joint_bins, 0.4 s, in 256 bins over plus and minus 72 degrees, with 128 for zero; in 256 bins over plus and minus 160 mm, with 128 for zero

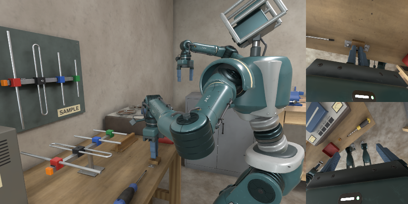R joints 121 24 -97 85 -62 98 -118, 458 -85 305, 0 0 -100, 0 -100 0, 110. L joints -49 65 42 138 72 -96 55, 239 388 35, -1 1 -100, 44 -90 -1, 8. Torso joints 377. Base. Camera -249 823 366, 74 -65 -18, -67 -75 -2

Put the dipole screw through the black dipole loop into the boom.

128 128 128 128 128 128 128 255 128 128 130 128 129 127 128 0 128 128 128 128
